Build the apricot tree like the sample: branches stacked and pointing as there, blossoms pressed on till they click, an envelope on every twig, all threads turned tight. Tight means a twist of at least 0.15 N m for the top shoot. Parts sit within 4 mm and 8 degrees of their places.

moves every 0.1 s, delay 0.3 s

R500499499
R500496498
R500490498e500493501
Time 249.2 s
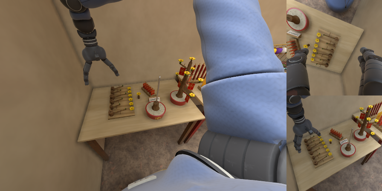C543 R436579373500600500411500454152t500408677i515590678m485590678e543471368 E472542

R499481498e499484501
R499474498e499479501
R499473498e500479500
R500476499e500480501
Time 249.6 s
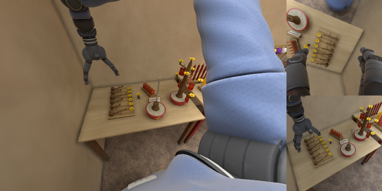C543 R436579373500600500411500454152t500408677i515590678m485590678e544470367 E472542

R500478499e500481502
R499478499e500481502
R499479499e499481502
R499485498e499484504
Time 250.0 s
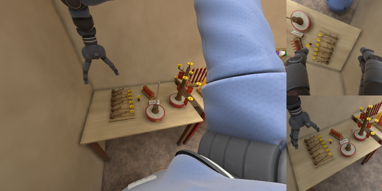C542 R436578373500600500411500454152t500408677i515590678m485590678e544470367 E472542

R500492498
hold
hold
hold
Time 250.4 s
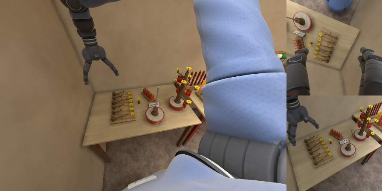C542 R436580373500600500411500454152t500408677i515590678m485590678e543471368 E472542

hold
B500499500
R499499498 B498493497
B494483493
B490472490
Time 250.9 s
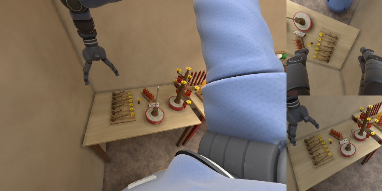C543 R436579373500600500411500454152t500408677i515590678m485590678e544471368 E472542

B487463486
B484455483
B482451481
B482449481
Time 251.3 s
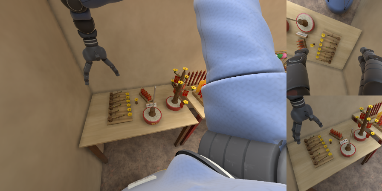C542 R437580373500600500411500454152t500408677i515590678m485590678e549470368 E472542

B483452482
B485456484
B488464486
B491473489
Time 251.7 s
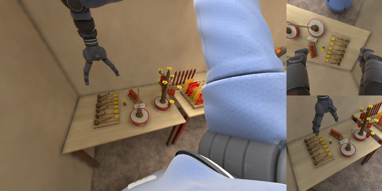C543 R436579373500600500411500454152t500408677i515590678m485590678e547471368 E472542

B494484493
hold
hold
hold
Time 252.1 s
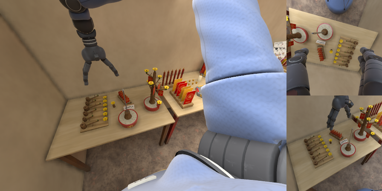C543 R435579373500600500411500454152t500408677i515590678m485590678e542471367 E472542

hold
hold
hold
hold
